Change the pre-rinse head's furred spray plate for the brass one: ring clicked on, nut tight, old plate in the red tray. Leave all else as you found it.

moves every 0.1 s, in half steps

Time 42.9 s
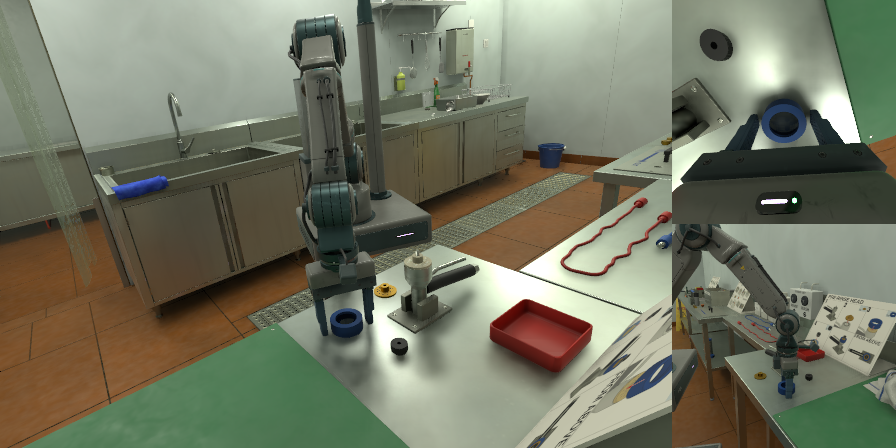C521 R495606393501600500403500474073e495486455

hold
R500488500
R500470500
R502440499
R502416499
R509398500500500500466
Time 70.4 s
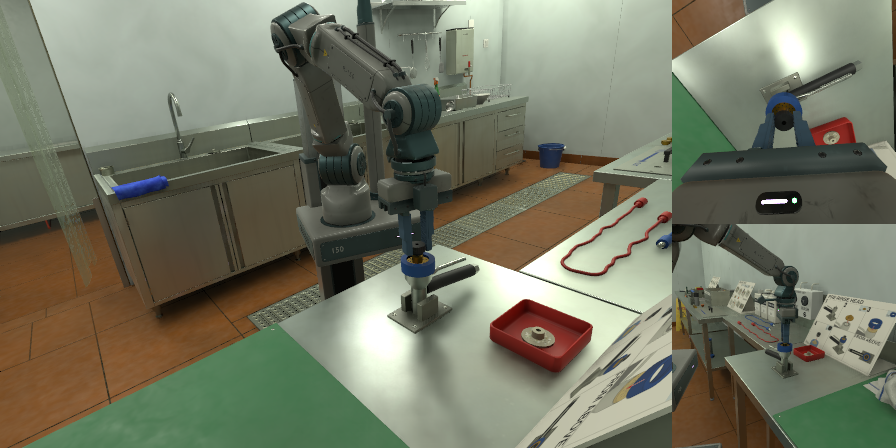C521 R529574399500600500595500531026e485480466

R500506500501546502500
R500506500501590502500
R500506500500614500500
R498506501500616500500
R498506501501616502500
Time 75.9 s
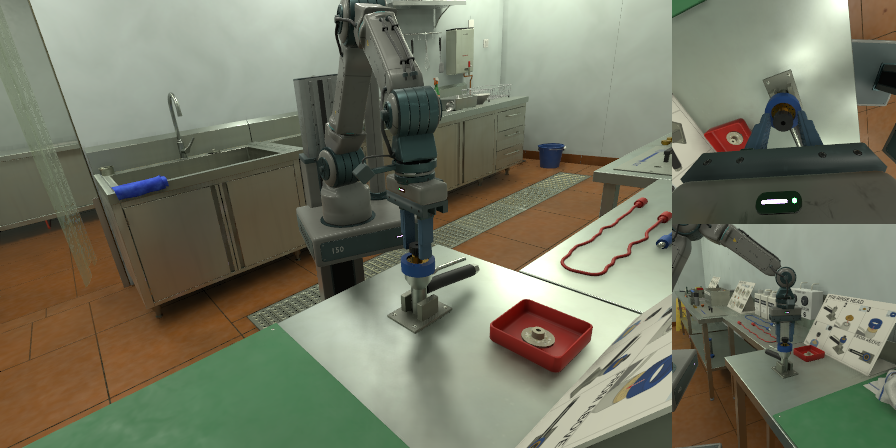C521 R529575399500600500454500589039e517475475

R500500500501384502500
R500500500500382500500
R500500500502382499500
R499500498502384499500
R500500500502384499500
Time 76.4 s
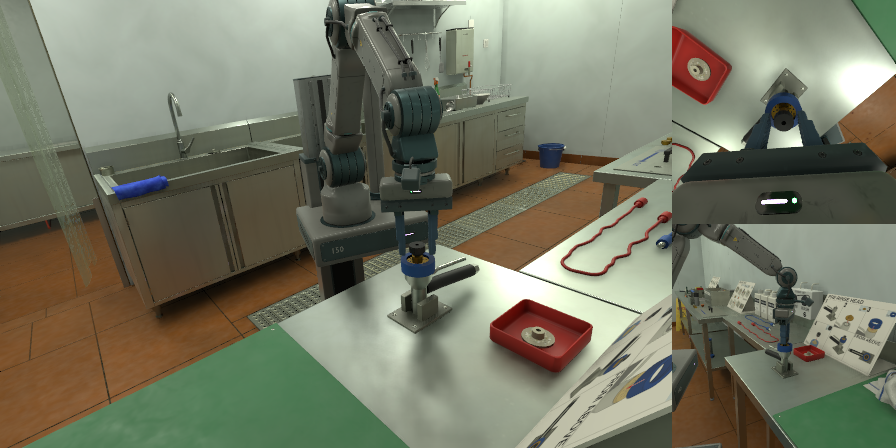C521 R529575399500600500400500505039e512475474

R500498500500384500500
R500498500500384500500
R500500500500384500500
R500500500500384500500
R500500500500384500500
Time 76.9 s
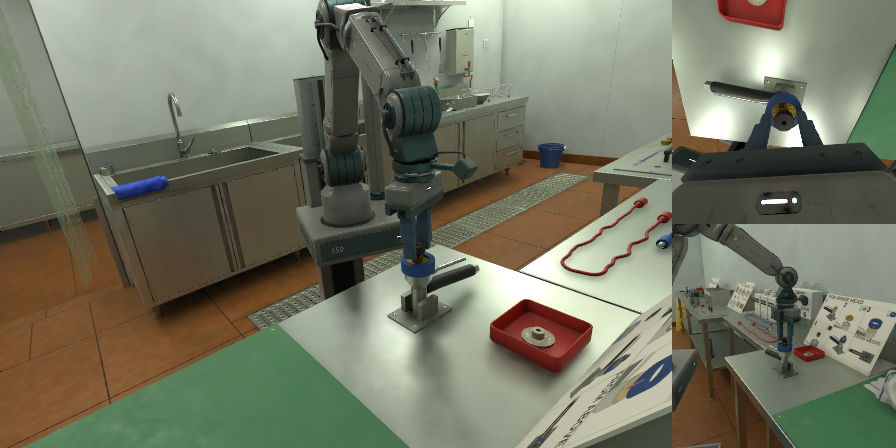C521 R529575399500600500444500417039e507475473

R500500500500382500500
R500500500502382499500
R500500500500384500500
R500500500500384500500
R500500500500384500500
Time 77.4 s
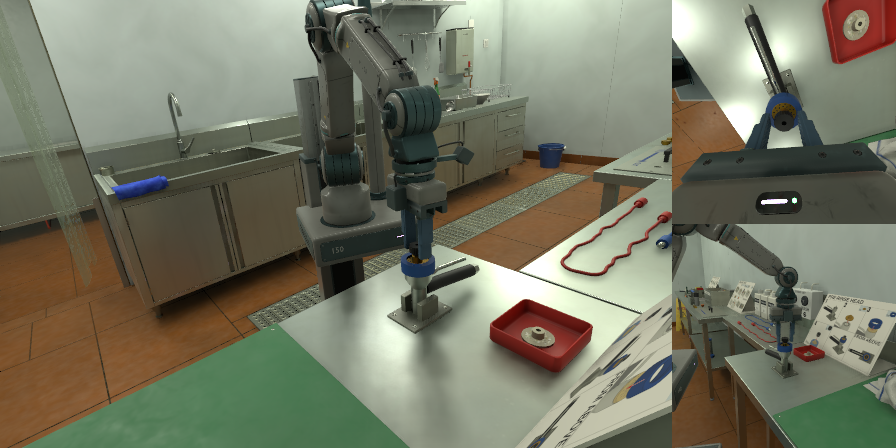C521 R529575399500600500543500410039e501475471

R499500498500384500500
R500500500500384500500e485502496
R500498500500382500500
R502498499500386500500
R499500498500400500500
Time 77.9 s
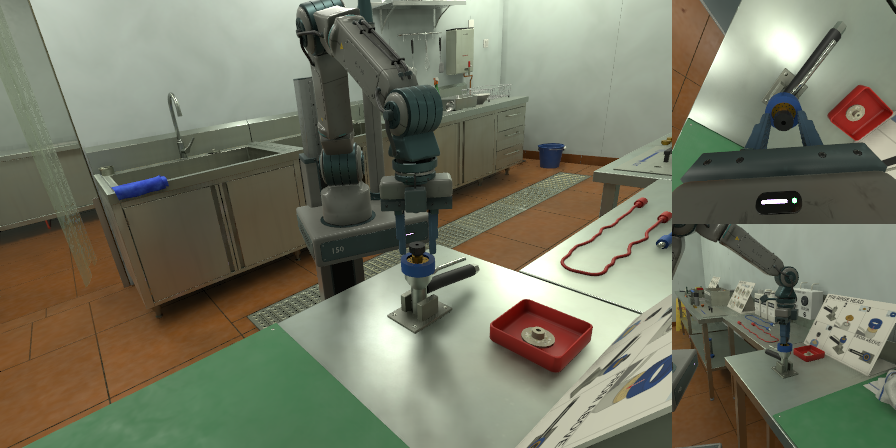C521 R529575399500600500600500491039e497476469

R500500500500414500500
R501500502502428499500e464510487
R500500500500456500500
hold
hold
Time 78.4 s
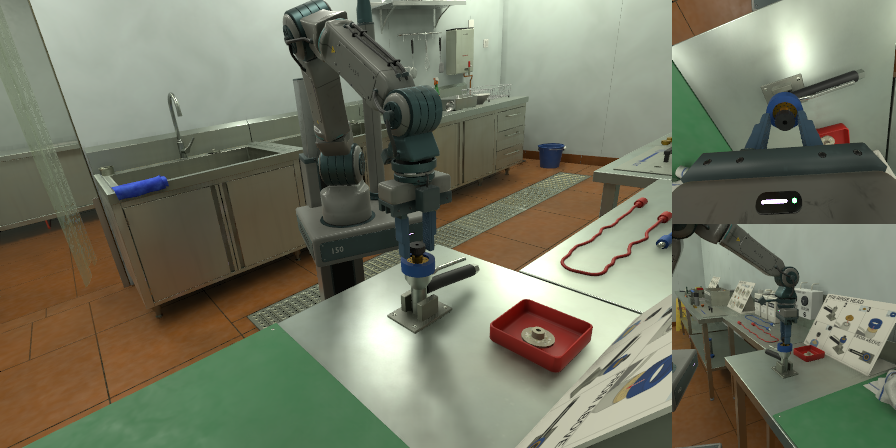C521 R529575398500600500591500541039e491478468

hold
R500500500502502499462
hold
R500500500500500500500
hold
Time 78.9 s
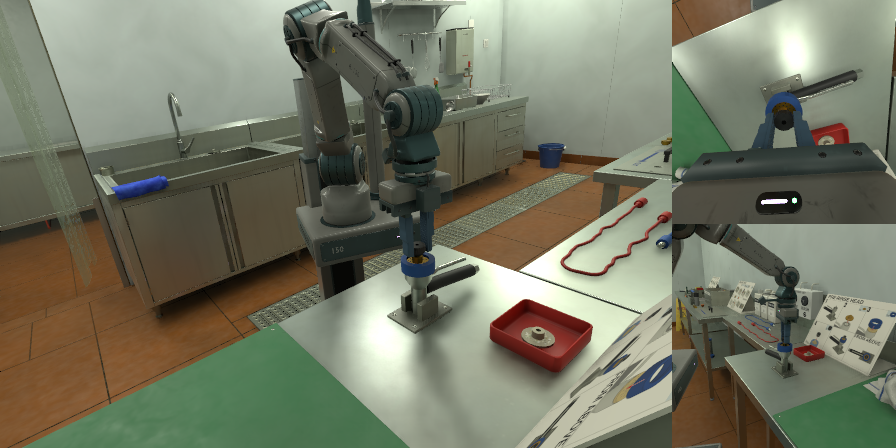C521 R529575399500600500592500540026e491478467

R500500500500510500500
R500500500500550500500
R500500500500590500500
R500500500500612500500
R500500500498616501500
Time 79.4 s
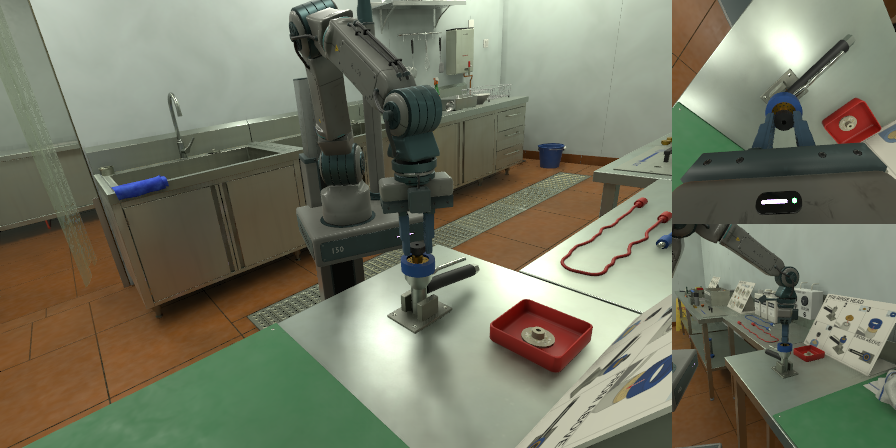C521 R529575399500600500599500489026e494477469

R501500502498618501500
R501500502500618500500
R501500502500616500500
R500500500500616500500
R502500499500616500500
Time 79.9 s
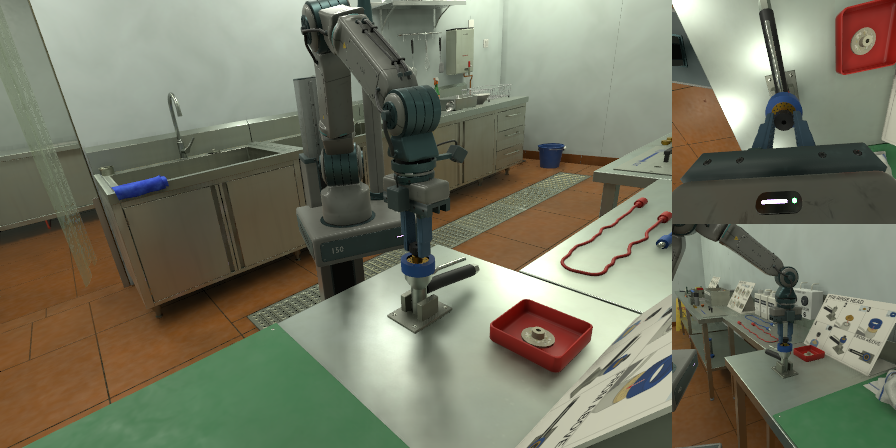C521 R529575399500600500541500409026e500476471

R502500499500618500500
R502500499500618500500
R502500499500616500500
R502500499500616500500
R502500499500616500500
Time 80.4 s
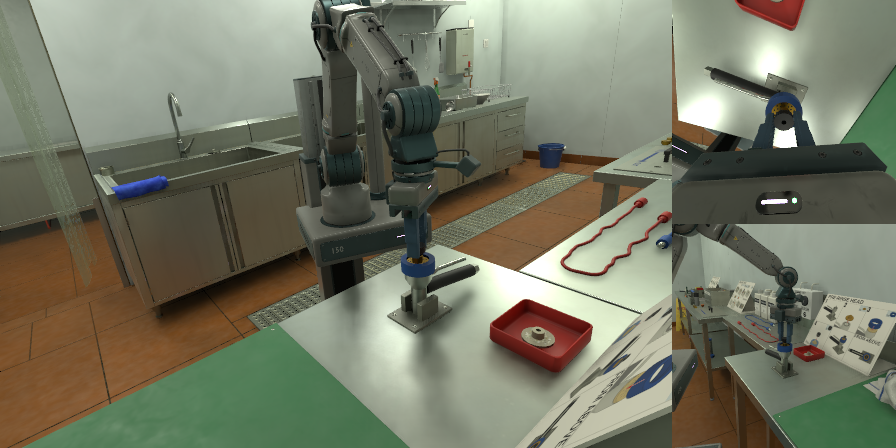C521 R529575399500600500442500419026e506475472

R502500499500618500500
R502500499500618500500
R502500499500616500500
R500500500500616500500
R500500500500616500500
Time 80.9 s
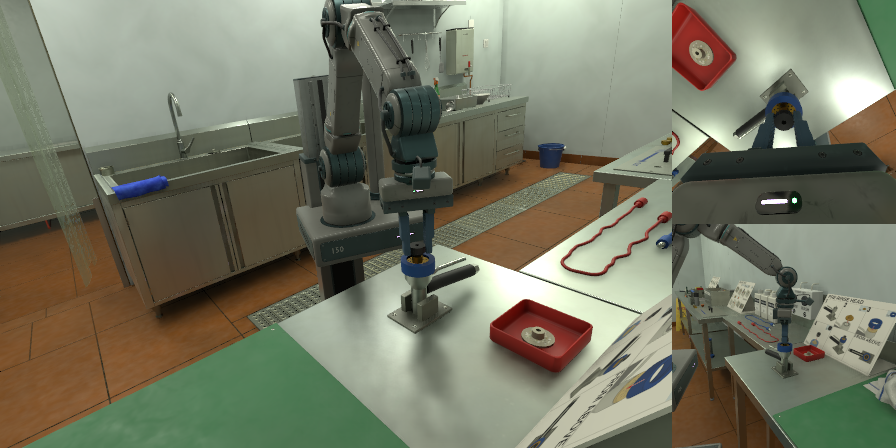C521 R529575399500600500400500508026e511475474

R499500498500616500500
R499500498500616500500
R499500498498618501500
R500500500498618501500
R500500500500618500500
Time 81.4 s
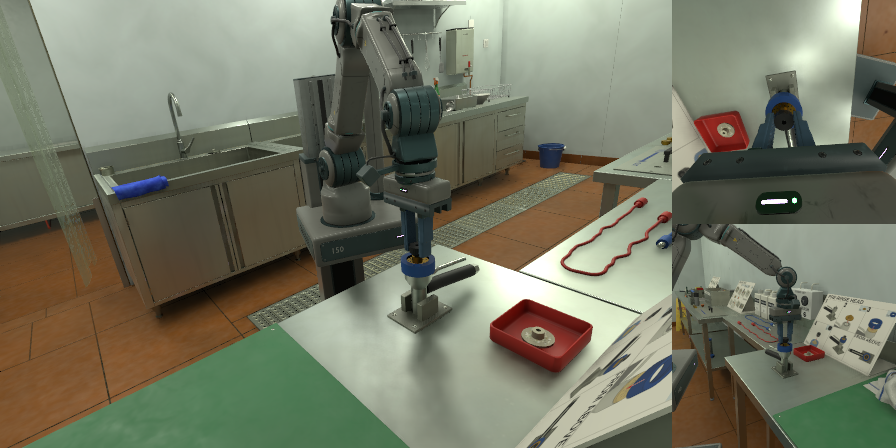C521 R529575399500600500457500590026e516475475

R500500500500616500500
R498500501498616501500
R498500501498616501500
R498500501498618501500e517502504
R498500501498618501500
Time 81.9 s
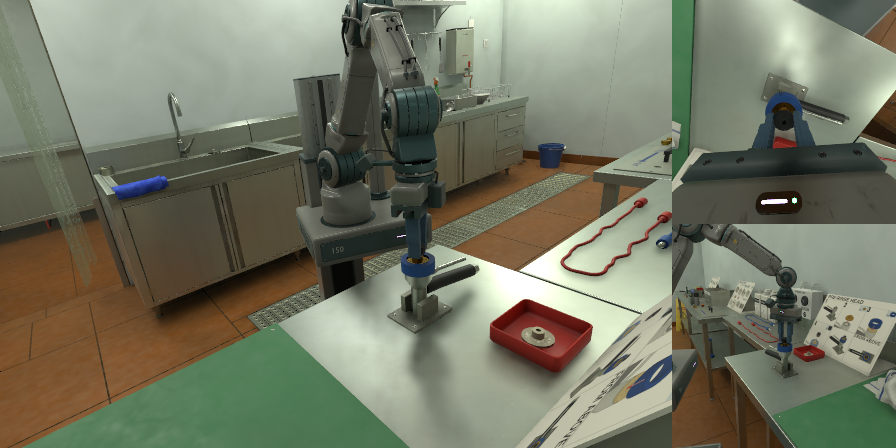C521 R529575399501600500555499583026e522476476

R498500501498614501500
R498500501499600503500
R498500501499586503500
R499500503499572503500e541510509
R499498503499544503500
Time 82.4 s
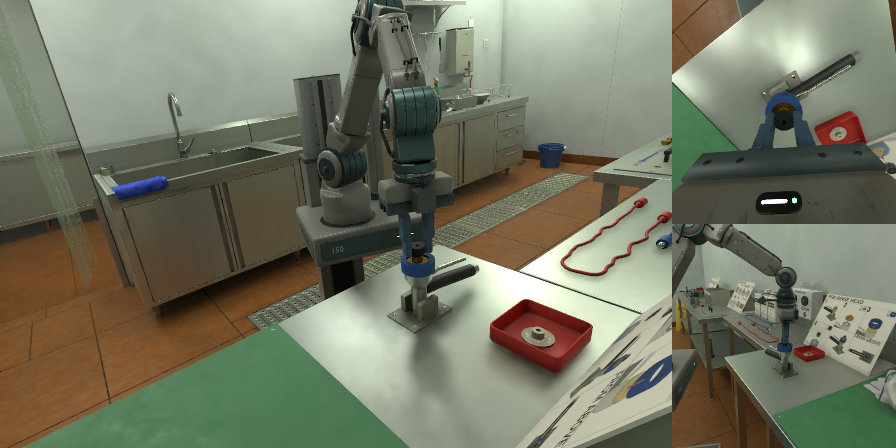C521 R529575398501600500599499513026e528478477

hold
hold
R499498503499498503513
hold
hold
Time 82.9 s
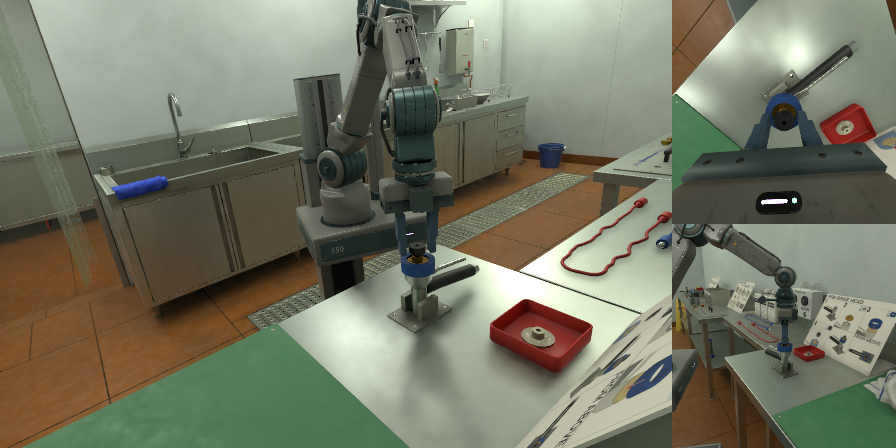C521 R529575399500600500600500506039e530478477

R499500498500470500500
R499502498502426499500
R499500498502394499500
R500500500501384502500
R500500500500384500500
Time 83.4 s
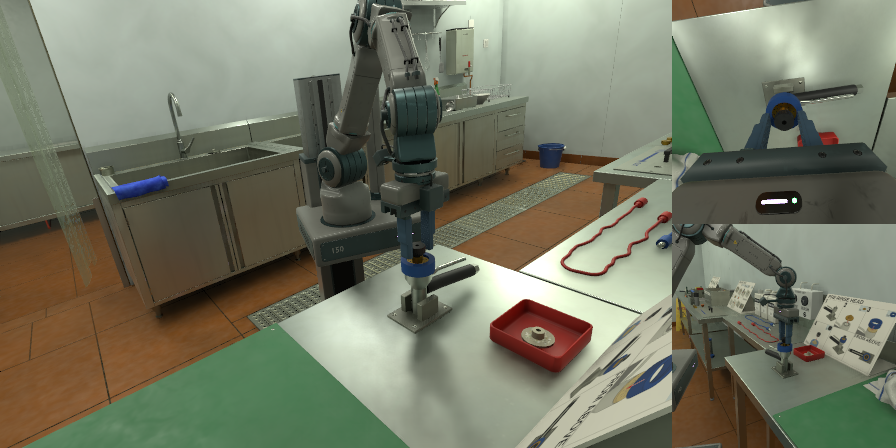C521 R529575399500600500576500565039e525477476

R500500500502384499500
R500500500502384499500
R500500500500384500500
R500500500500384500500
R500500500500384500500
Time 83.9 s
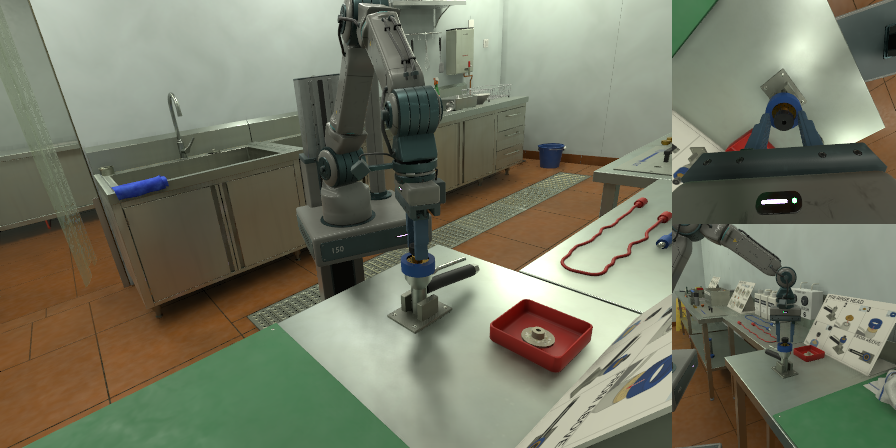C521 R529575399500600500483500599039e519475475

R500500500502382499500
R499500503503382501500
R500500500503384501500
R500500500500384500500
R500500500500384500500
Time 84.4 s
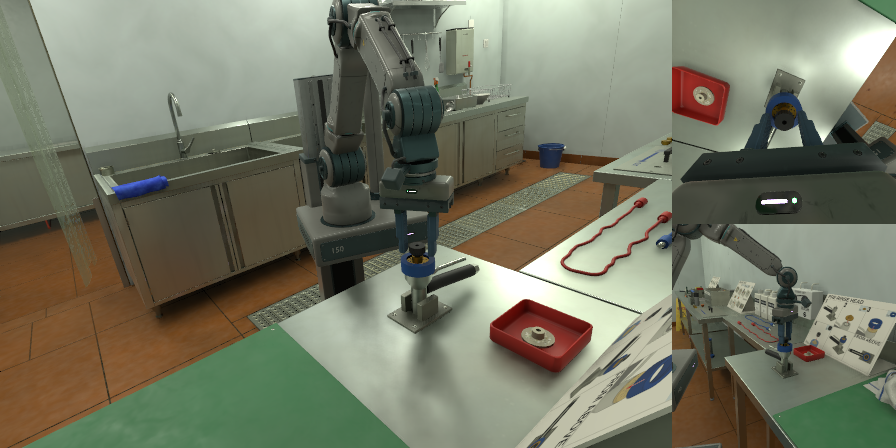C521 R529575399500600500407500536039e513475474

R500500500502384499500
R500500500502384499500
R500500500502382499500
R500500500500382500500
R500500500500384500500
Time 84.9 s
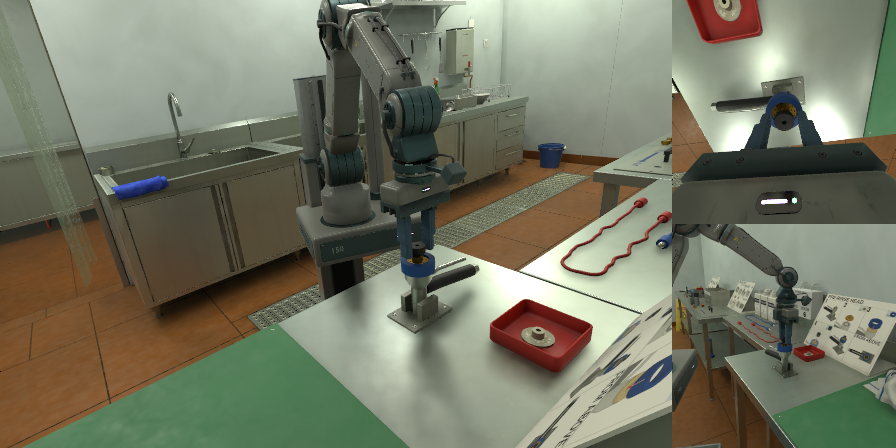C521 R529575399500600500422500437039e508475473

R500500500500384500500
R500500500500384500500
R500500500500384500500e488502497
R500500500500384500500
R501500502502382499500
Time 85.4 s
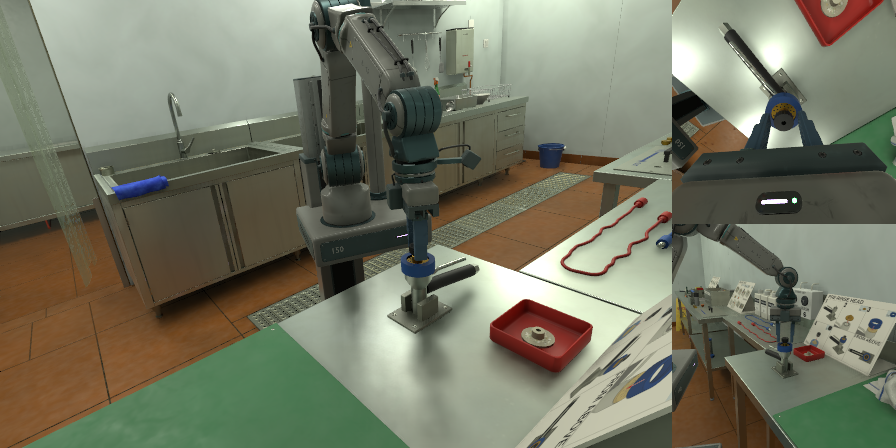C521 R529575399500600500513500401039e504475472

R498500501502382499500
R499500498500384500500
R500498500500384500500
R500500500500384500500
R500500500500384500500
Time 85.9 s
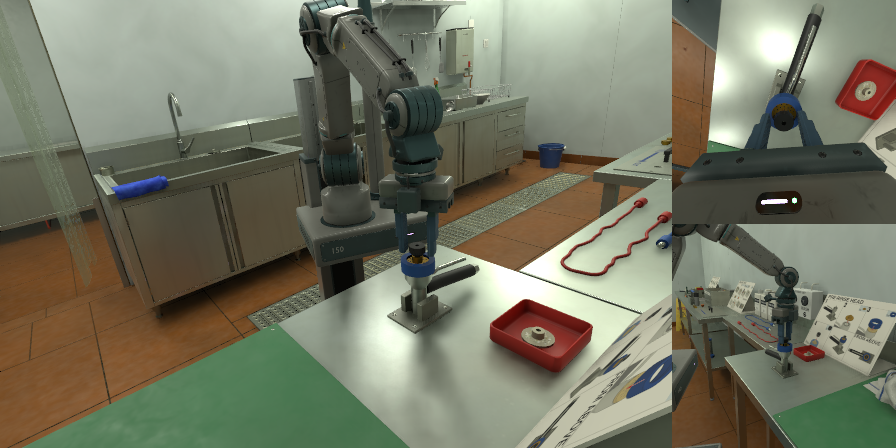C521 R529575399500600500592500461039e498476470

R500500500499392498500
R500500500500404500500
R500502500500416500500e466508486
R502500499500444500500
R498498501502476499500
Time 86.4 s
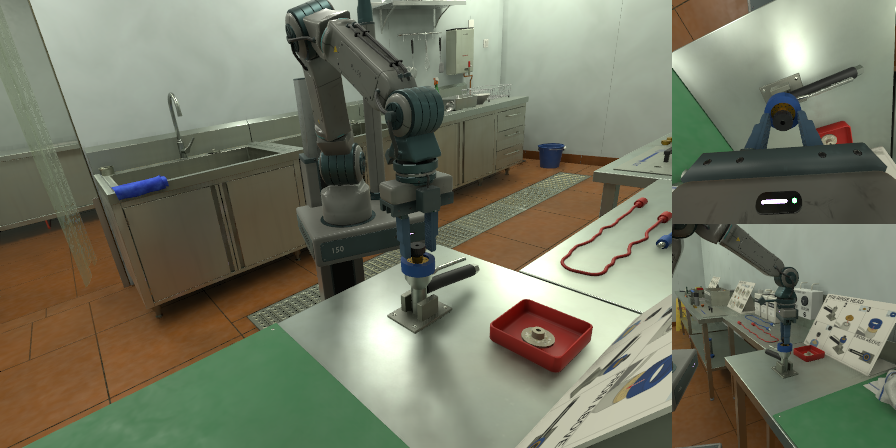C521 R529575399500600500592500538039e491477468

hold
R502500499500500500500
R499500498499500498461
hold
hold
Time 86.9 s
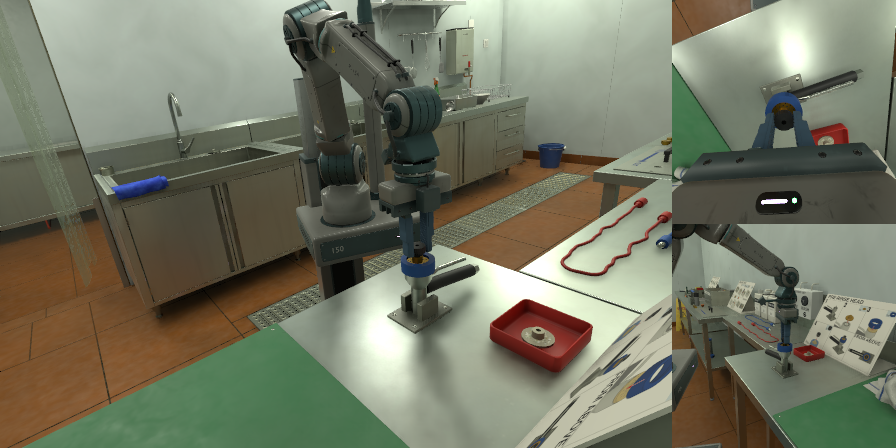C521 R529575399500600500591500541025e491478467

hold
R501500502500504500500
R501500502500538500500
R501500502500582500500
R501500502500608500500
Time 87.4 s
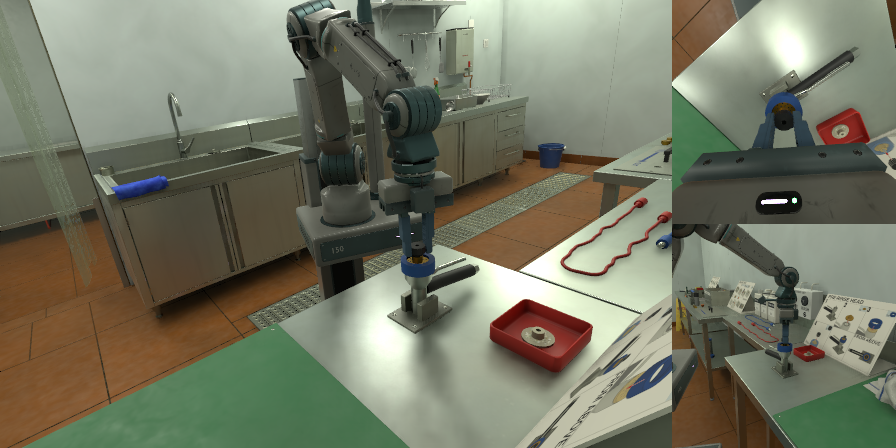C521 R529575399500600500600500505025e493477468

R501500502501616502500
R501500502501618502500
R501500502501618502500
R501500502501616502500
R501500502501616502500
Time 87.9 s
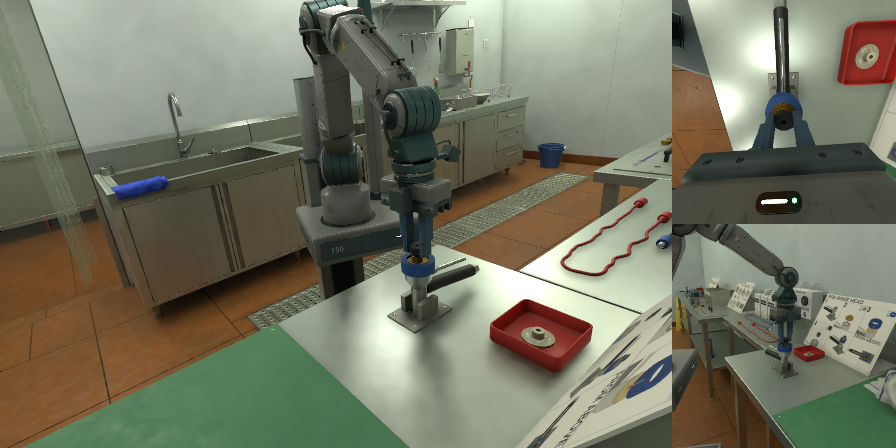C521 R529575399500600500555500417025e499476470

R501500502501616502500
R501500502501616502500
R500500500500618500500
R500502500500618500500
R500502500500616500500
